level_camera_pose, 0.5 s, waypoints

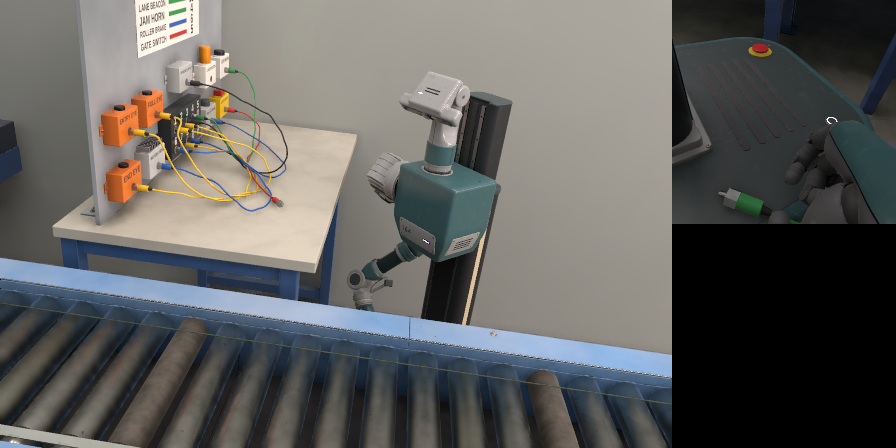R 251 1209 1627, 46 88 -12, -25 0 -97, 13, tips 17 27 106, 17 67 108, 6 44 74, -10 40 66, -22 39 59. Base. Camera 1486, 4 43 90, 100 -9 0
R563802657546588488475500403013t500500500i500500500m500500500r500500500l500500500 B500500500

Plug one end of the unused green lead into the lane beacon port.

R570811655547588488474501403013
